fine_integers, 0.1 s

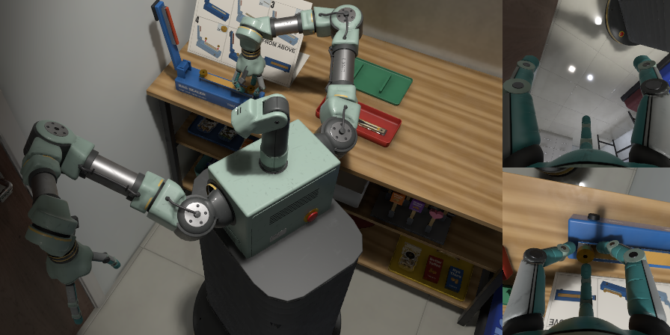R 476 -247 878, 0 0 -100, 99 13 0, 38, tips 0 -27 147, 23 13 147, -23 13 146. L 47 504 1051, 0 0 -100, 0 -100 0, 142, tips 0 82 147, 71 -41 147, -71 -41 147. Camera -587 496 2187, 49 -34 -80, -57 -82 1
47621,-24729,87783,20725,23585,-22,3767,0,-2692,14660,2325,1304,14685,-2339,1334,14629,4718,50355,105078,31399,3,-32,14210,0,8202,14656,7110,-4104,14652,-7111,-4103,14652

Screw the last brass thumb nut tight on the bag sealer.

47603,-24745,87774,20565,23741,-35,3733,0,-2702,14659,2318,1292,14690,-2349,1369,14632,4713,50357,105078,31393,1,-34,14210,0,8202,14656,7111,-4105,14652,-7111,-4103,14652
